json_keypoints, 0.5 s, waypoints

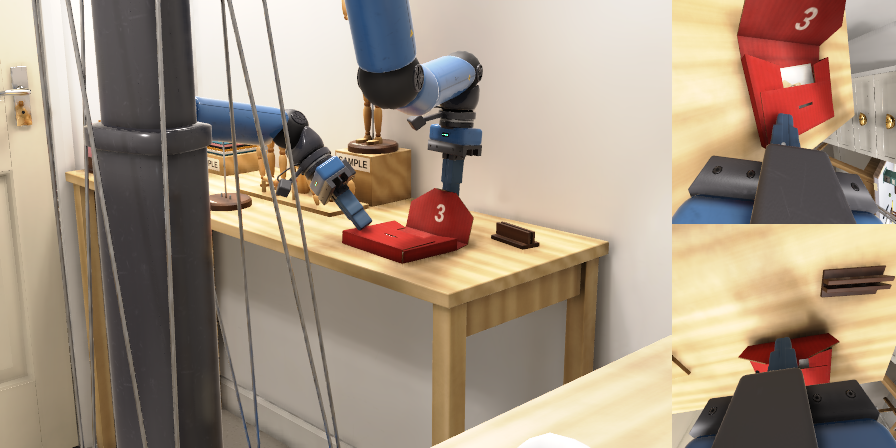R 499 -150 84, -9 3 -100, -32 -95 0, 0. L 368 -36 41, 6 -68 -73, -58 -62 53, 0. Base. Camera -1030 -946 470, 80 55 -25, 57 -82 -2
{"right": {"points": [509.4, -153.8, 203.4, 502.4, -140.2, 84.0, 495.9, -159.1, 83.9]}, "left": {"points": [360.6, 45.9, 128.5, 361.8, -42.2, 46.4, 373.5, -29.9, 35.8]}, "base": [0.0, 0.0, 0.000]}

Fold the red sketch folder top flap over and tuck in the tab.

{"right": {"points": [509.6, -153.8, 202.7, 501.3, -140.3, 83.4, 494.8, -159.2, 83.3]}, "left": {"points": [359.8, 45.1, 122.5, 361.1, -42.3, 39.7, 372.8, -29.9, 29.2]}, "base": [-0.1, 0.0, 0.000]}
